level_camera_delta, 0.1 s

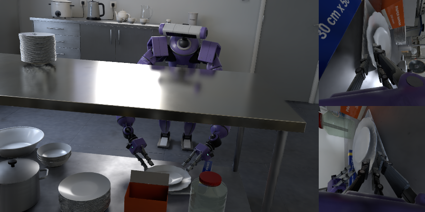R -7 934 1665, 58 52 -63, -39 85 35, 13. L 234 933 1641, -69 52 -51, -45 -85 -26, 17. Camera 989, 2 32 95, 100 -6 0

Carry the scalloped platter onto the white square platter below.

R494482524499499499540 L511482522499500501540
